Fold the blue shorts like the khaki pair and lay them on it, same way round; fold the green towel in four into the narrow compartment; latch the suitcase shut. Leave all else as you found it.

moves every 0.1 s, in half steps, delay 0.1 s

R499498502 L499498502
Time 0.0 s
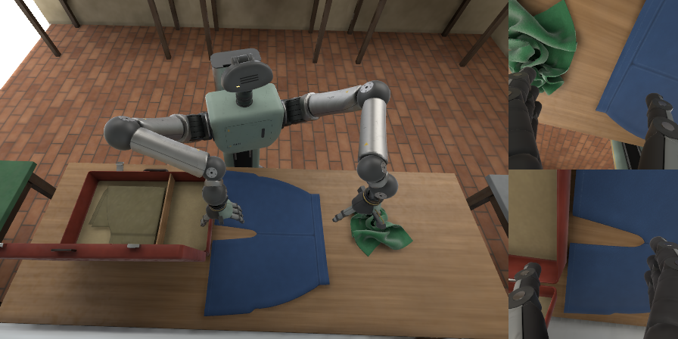C559 R472736334500600500597500523126t500425645i523574647m500574647r477574647e405648369 L596724335501600501403501477126t500576645i523426647m500426647r477426647e599649410

R499496502 L499496502
R499490502e503492497 L499490502e498492495
R499482502e502482496 L499480502e500482496
R499472502e502474496 L498472504e500474496
R498464504e503466497 L498464504e498468495
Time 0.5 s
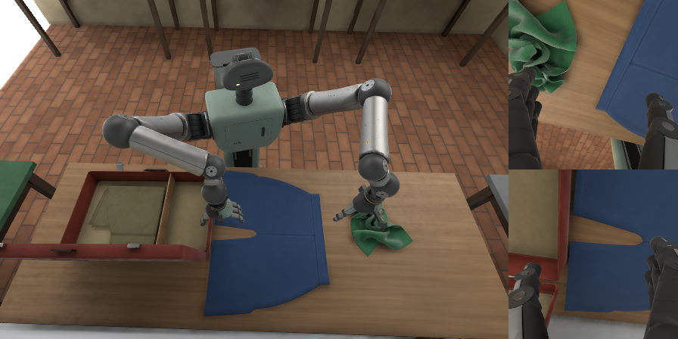C559 R472732334500600500597500523126t500425645i523574647m500574647r477574647e405644369 L596721335501600501403501477126t500576645i523426647m500426647r477426647e599646410

R498456504e503460499 L499454502e496460494
R499450502e504456502 L499448502e493456495
R499448502e504456502 L499448502e493456495
R499454502e503460499 L499456502e496460494
R499458502e503460497 L499460502e498460495
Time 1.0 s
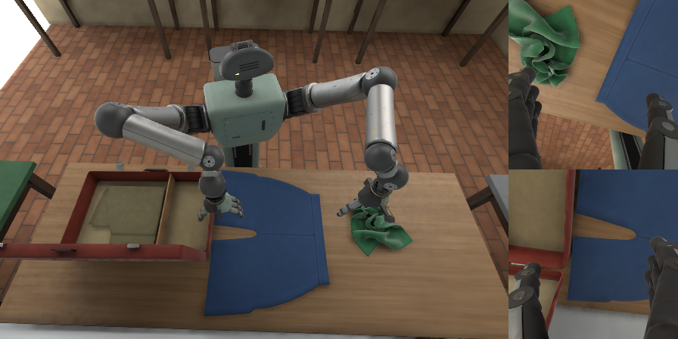C559 R472719334500600500597500523126t500425645i523574647m500574647r477574647e405633369 L596708335501600500403501477126t500576645i523426647m500426647r477426647e598634410

R499456502e503458497 L498456504e496460494
R499458502e503460497 L497456503e498460495
R499458502e503460497 L497456503e498460495
R499460502e503460497 L499460502e498462495
R499458502e503460497 L499458502e498462495
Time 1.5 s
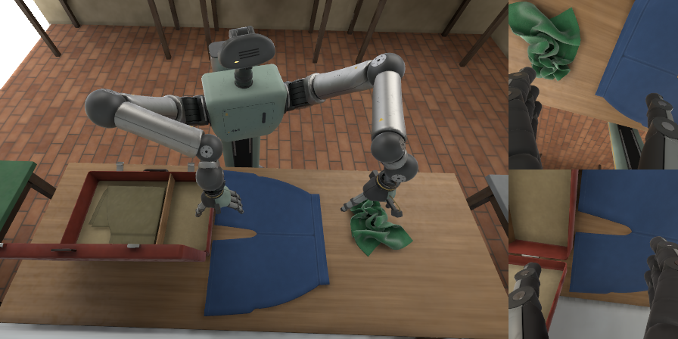C559 R472708334500600500597500523126t500425645i523574647m500574647r477574647e406621369 L596697335501600501403501477126t500576645i523426647m500426647r477426647e598623410

R499458502e502460496 L499458502e498460495
R499456502e502460496 L499456502e498458495
R498456504e503458499 L498456504e498458495
R498458504e503458499 L498456504e498460495
R499458502e503460497 L498456504e498460495
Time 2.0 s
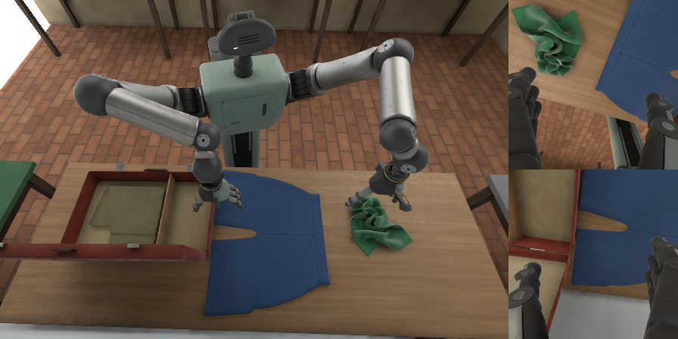C559 R472698334500600500597500523126t500425645i523574647m500574647r477574647e405612369 L596686335501600501403501477126t500576645i523426647m500426647r477426647e598613410

R499458502e503460497 L499460502e498460495
R499458502e503458497 L499458502e498460495
R499458502e503460497 L499458502e498460495
R499454502e503458497 L499454502e496458494
R498456504e503458497 L498456504e498460495
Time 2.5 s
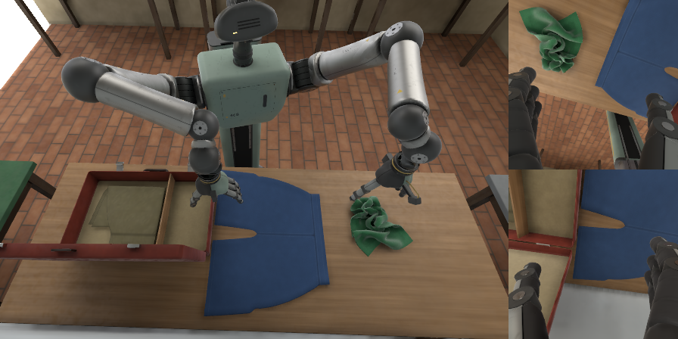C559 R472686334500600500597500523126t500425645i523574647m500574647r477574647e405601369 L596675335501600501403501477126t500576645i523426647m500426647r477426647e598602410

R498458504e503460497 L498458504e498460495
R497460501e503460497 L498460504e498460495
R497458501e503460497 L499456502e496460494
R499456502e503460497 L499456502e496460494
R499458502e503460497 L497460501e499462493
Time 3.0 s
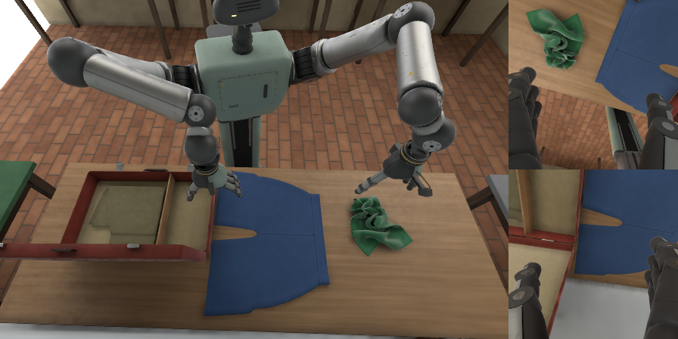C559 R472674334500600500597500523126t500425645i523574647m500574647r477574647e405587369 L596663335501600501403501477126t500576645i523426647m500426647r477426647e598588410

R498466504e502462494 L498466504e502464494
R498476504e503470493 L498474504e502472494
R499484502e502482494 L499484502e500484494
L499492502
hold
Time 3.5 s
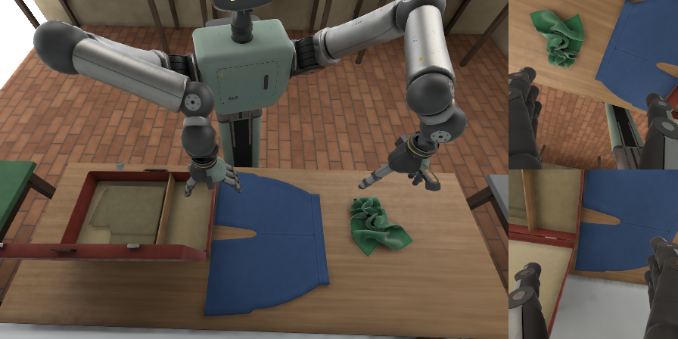C559 R472668334500600500597500523126t500425645i523574647m500574647r477574647e405581369 L596657335501600501403501477126t500576645i523426647m500426647r477426647e599582410

hold
hold
hold
R498500504
R500504504501498498500
R502508505504498495500
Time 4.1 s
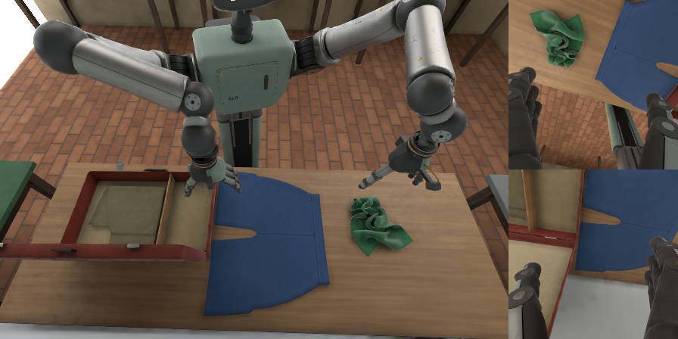C559 R472669334500600500597500523126t500425645i523574647m500574647r477574647e405581368 L596657335501600501403501477126t500576645i523426647m500426647r477426647e599582410

R501512507507498492500e487522484
R501518509508496490500e481532477
R503524510509496489500e477538476
R502528512510496487500e473546476
R502532512511494483500e467554476
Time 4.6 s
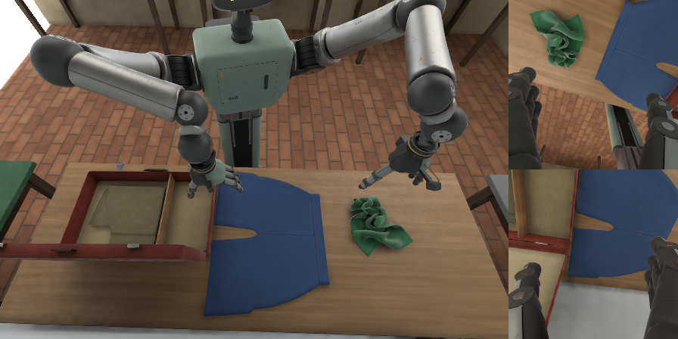C559 R473674336508599507596490526126t500425645i523574647m500574647r477574647e399590363 L596657335501600501403501477126t500576645i523426647m500426647r477426647e599582410

R501534513514496482500e462560476
R498536514515498480500e459568479
R494538515513498479500e454574486
R490540513514500477500e451576493
R486542514514502477500e449582499
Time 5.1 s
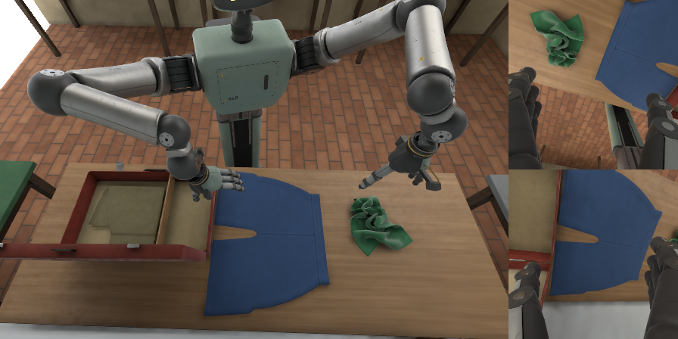C559 R473683338523595519592472527126t500425645i523574647m500574647r477574647e389604360 L596657335501600501403501477126t500576645i523426647m500426647r477426647e599582410

R481544516514504477500e445584508
R474544515511506479500e445582519
R469546513509508478500e444578531
R460548514508512480500e441576543
R452548517509514484500e443568550
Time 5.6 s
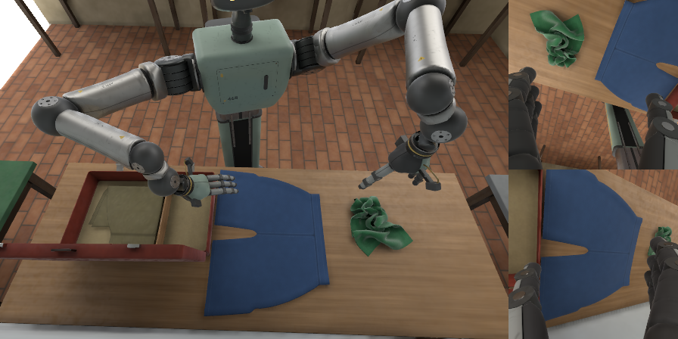C559 R467696342545584528584449517126t500425645i523574647m500574647r477574647e370630367 L595657335501600501403501477126t500576645i523426647m500426647r477426647e599582410

R443550518508516486500e445562560
R436550519505518489500e450554570
R426550522503520493500e450538579
R419548525502520496500e457526584
R414546530502518501500
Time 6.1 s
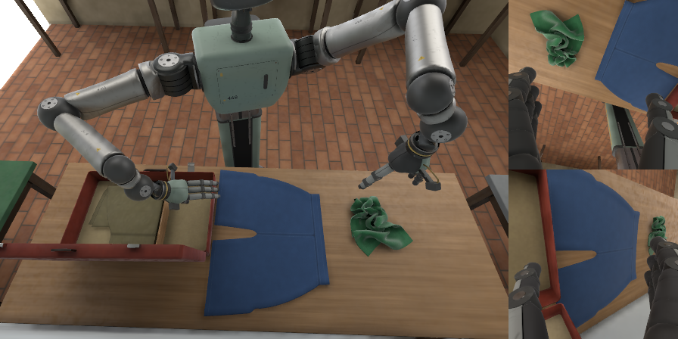C559 R452709346558578525580440502126t500425645i523574647m500574647r477574647e358641382 L595657335501600501403501477126t500576645i523426647m500426647r477426647e599581410

R410542535500518506500
R405538537501518509500
R402532540499516513500e478476582
R403524542498514514500e487462575
R403518547500512517500e491454570
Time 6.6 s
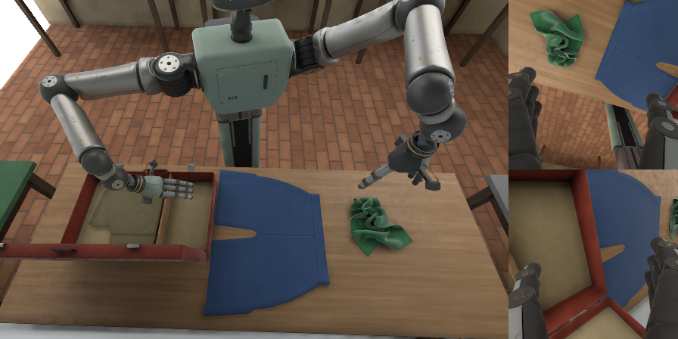C559 R423721355556581514583445487126t500425645i523574647m500574647r477574647e349637411 L595657335501600501403501477126t500576645i523426647m500426647r477426647e599582410

R406510546501510520500e497452559
R410502546500508522500e506450550
R415496545502506522500e505446547
R422492542500504522500e511444537
R428490540501502520500e512448529
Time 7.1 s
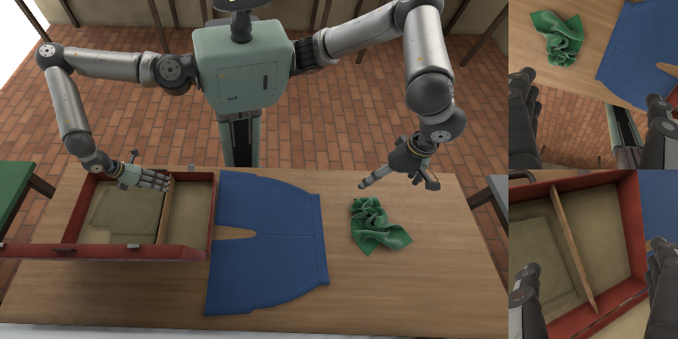C559 R398723366542590510590461480126t500425645i523574647m500574647r477574647e350622426 L595657335501600501403501477126t500576645i523426647m500426647r477426647e599582410

R434486536503502519500e512452522
R444484531501500518500e516454515
R452484528502500516500e514456512
R462484524501500513500e514464508
R469484518502498512500e511472505
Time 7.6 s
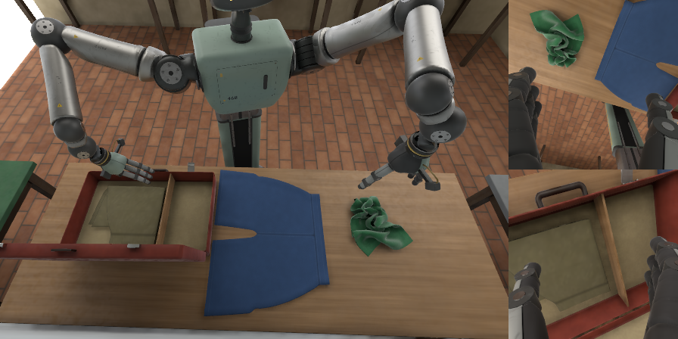C559 R381720374527596511595476479126t500425645i523574647m500574647r477574647e354610431 L595657335501600501403501477126t500576645i523426647m500426647r477426647e599582410

R477488514501498509500e508482501
R485492509e505490498
R495496507501500503500
hold
hold
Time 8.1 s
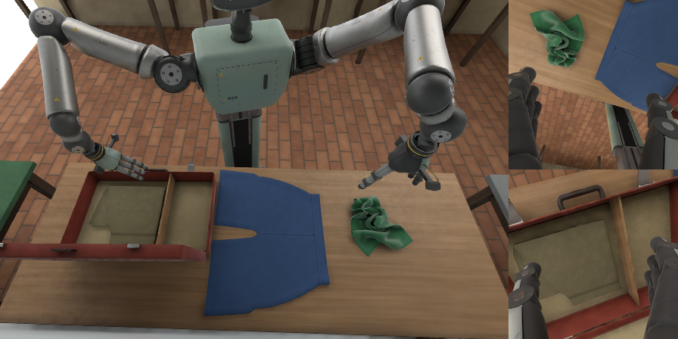C559 R376718376521597512596481479126t500425645i523574647m500574647r477574647e355607431 L595657335501600501403501477126t500576645i523426647m500426647r477426647e599582410

R501498503
hold
R502496505
hold
hold
hold
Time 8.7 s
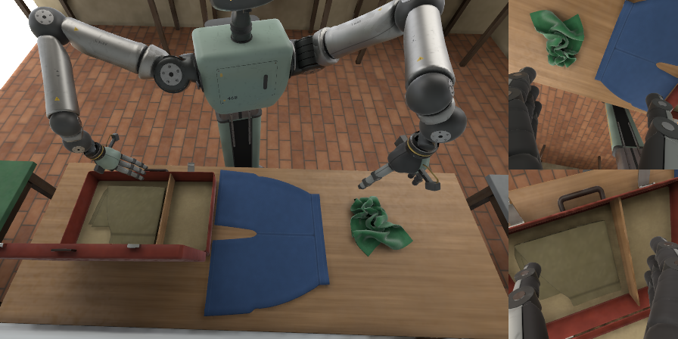C559 R376718377521597512596482479126t500425645i523574647m500574647r477574647e355607432 L595657335501600501403501477126t500576645i523426647m500426647r477426647e599582410

R501498503 B499502500
B496511500
B491523500
B487536500
B483546500
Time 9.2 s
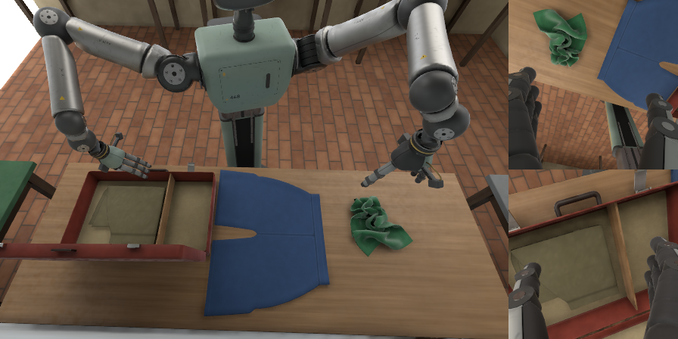C559 R383718381522597512596481479126t500425645i523574647m500574647r477574647e363606437 L602657339501600501403501477126t500576645i523426647m500426647r477426647e607582415

B480554500
B479557500
B479558499
B480555499
B482550500
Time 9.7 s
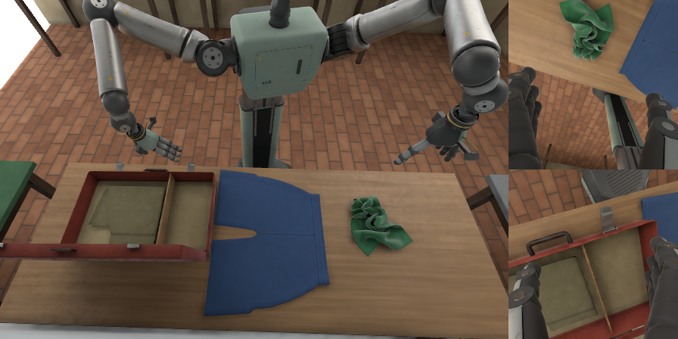C559 R411717400521597511596482479126t500425645i523574647m500574647r477574647e390607455 L630657358500600501403501478126t500576645i523426647m500426647r477426647e634582432

B485541500
B488531500
B493518500
hold
hold
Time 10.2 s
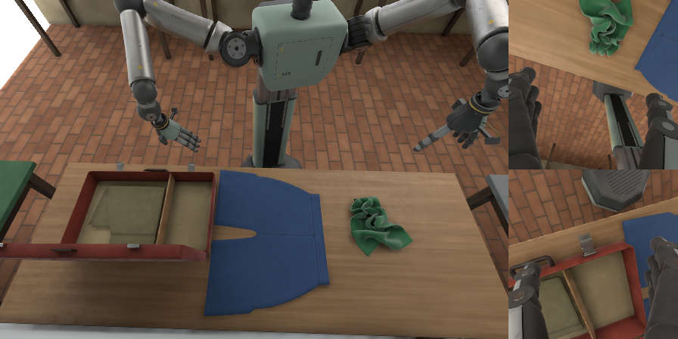C559 R425717409521597511596482479126t500425645i523574647m500574647r477574647e403607463 L644657367500600500403500477126t500576645i523426647m500426647r477426647e646582441

hold
hold
hold
hold
hold
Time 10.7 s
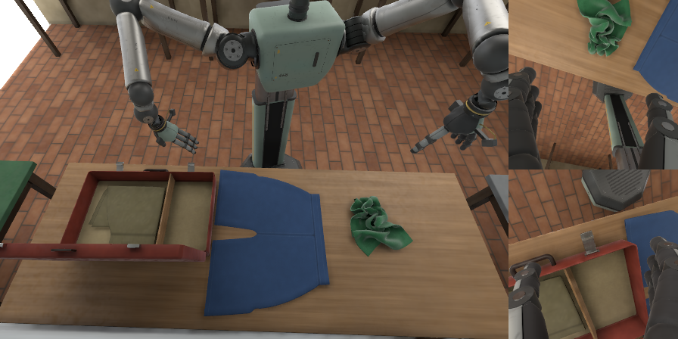C559 R424718408521597512596482479126t500425645i523574647m500574647r477574647e403606463 L643657366501600501403501478126t500576645i523426647m500426647r477426647e646582441

hold
L496500498
hold
hold
Re493520508
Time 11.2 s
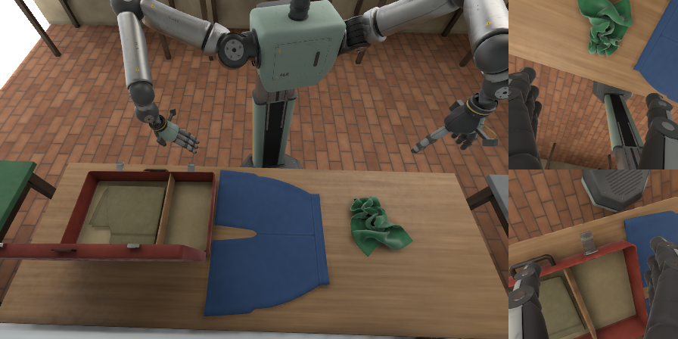C559 R423718408521597512596481479126t500425645i523574647m500574647r477574647e403607463 L642657366501600501403501478126t500576645i523426647m500426647r477426647e646582441

Re488534514 L504498506
Re486540514
Re487540510
Re487540510
Re488540508
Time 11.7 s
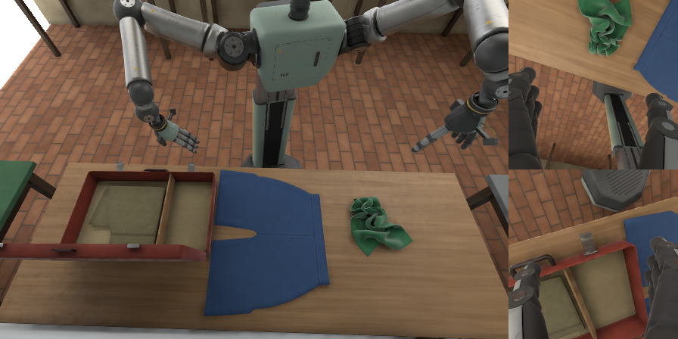C559 R423718408521597511596481479126t500425645i523574647m500574647r477574647e400614466 L642657366501600501403501478126t500576645i523426647m500426647r477426647e646582441

Re491538507
R505498504500498500500t500501500i500499500m500499500r500499500e493536501 L498502504500498500500t500498500i500502500m500502500r500502500
R519500501497486501500t500505500i500495500m500495500r500495500e495514491 L475518507500490500500t500495500i500505500m500505500r500505500e499498502
R535504499496474500500t500508500i500492500m500492500r500492500e498492480 L451536510500480500500t500492500i500508500m500508500r500508500e504502502
R542508502496468500500t500510500i500490500m500490500r500490500e498494473 L439546512500476500500t500490500i500510500m500510500r500510500e509512495
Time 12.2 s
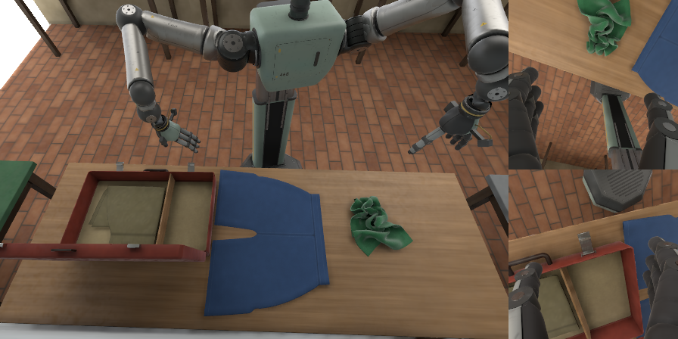C559 R427718408520597512598481489122t500429645i523569647m500569647r477569647e398622467 L637661367501600501405501470122t500571645i523431647m500431647r477431647e647582441

R543508500495468502500t500510500i500490500m500490500r500489500 L437548511499476502500t500490500i500511500m500511500r500511500
R541506500495468502500t500508500i500489500m500489500r500489500 L439548512499476502500t500491500i500511500m500511500r500511500
R543508500496466500500t500507499i500489499m500489499r500489499 L439550512500474500500t500493500i500511500m500511500r500511500
R543510500494466500500t500506499i500489499m500489499r500489499 L439550512500474500500t500494500i500511500m500511500r500511500
R541510500494468500500t500506500i500490500m500490500r500489500 L442550511499476502500t500494500i500511500m500511500r500511500
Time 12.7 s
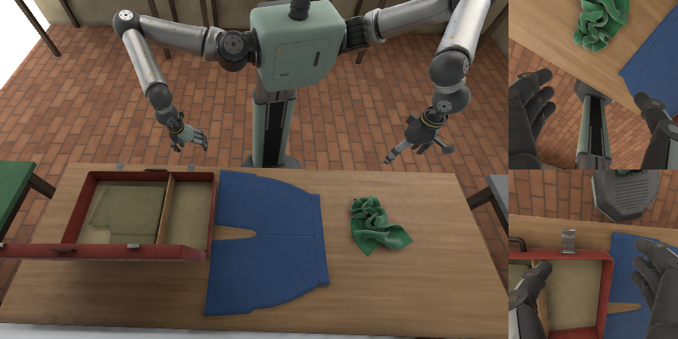C559 R437721408515598513597483518096t500440645i523554647m500554647r477554647e397623461 L621673369501600501413501451096t500560646i523446647m500446647r477446647e649586438

R541510500496468500500t500507499i500489500m500489500r500489500 L443552512499474502500t500493500i500511500m500511500r500511500
R540512501495468502500t500508499i500489500m500489500r500489500 L444554510500474500500t500492499i500511500m500511500r500511500
R540512501495468502500t500510500i500488500m500488500r500488500 L444556510500476500500t500491499i500512500m500512500r500512500
R541514500496468500500t500510500i500488500m500488500r500488500 L446556510499476502500t500490500i500512500m500512500r500512500
R539516499494468500500t500510500i500495500m500495500r500495500 L448556511499474502500t500490500i500505500m500505500r500505500
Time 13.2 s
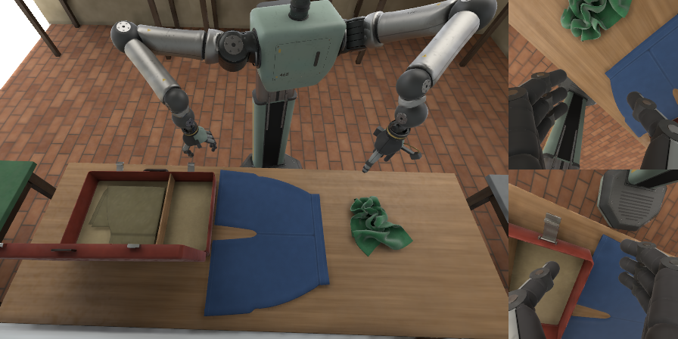C559 R449725407510599512586485550068t500451645i523536647m500536647r477536647e396629450 L604690371500600501428501430067t500549645i523464647m500464647r477464647e647595427

R536516502494470500500t500510500i500495500m500495500r500495500 L452554511500476500500t500490500i500505500m500505500r500505500
R526512504496478500500t500510500i500496500m500496500r500497500e499544476 L464540509500484500500t500490500i500503500m500503500r500503500
R514508503498488499500t500511500e497554492 L483522506499490502500t500490500
R510504502498492499500t500504500r500497500e498548495 L490514504499494502500t500497499i500503499m500503499r500503499
R510502502499492502500t500514497i500491498m500491498r500491498e501542487 L491512505500494500500t500486497i500509498m500509498r500509498e499506493
